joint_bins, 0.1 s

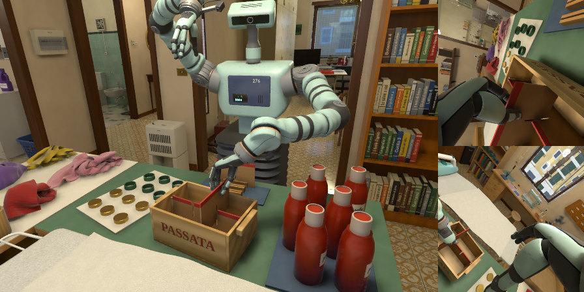R joints 137 49 -92 81 -108 97 -149, 513 -53 510, 0 0 -100, 100 0 0, 81, tips 13 -10 103, 18 89 104, 3 90 105. L joints 70 39 -56 69 116 -63 -58, 619 78 154, 42 -9 -90, 13 99 -3, 0, tips 13 -34 105, 18 -45 106, 4 -45 105. Torso joints 281. Base. Camera 1214 334 534, -86 -37 -36, -38 92 -3

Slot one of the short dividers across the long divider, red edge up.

128 128 128 128 128 128 128 255 128 128 128 128 128 128 128 128 128 126 127 129 126 128 129 124 0 128 128 128 128 128 128 128 128 128 128 128 128 128
